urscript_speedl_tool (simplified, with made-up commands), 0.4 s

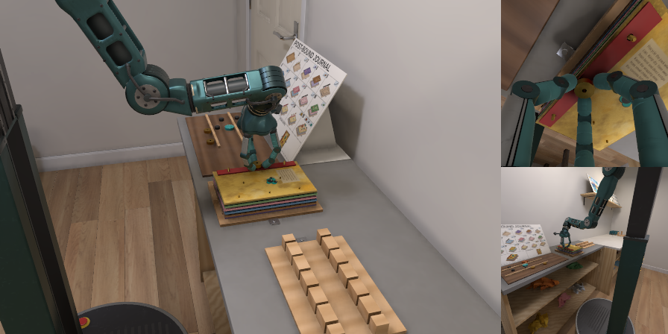R 16 554 1007, 0 100 -1, 40 -1 -92, 24, tips 0 -19 153, 19 11 152, -17 10 153. Base. Camera 630, 0 49 87, 100 0 0

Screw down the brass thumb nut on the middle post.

speedl(in_tool([0.001, 0.000, -0.001, -0.01, 0.00, 0.45]), a=5)
rq_move(246)
set_thumb([0.000, 0.017, -0.009])
set_index([-0.021, -0.011, -0.011])
set_middle([0.024, -0.014, -0.014])
set_base([0.000, 0.000, 0.000])
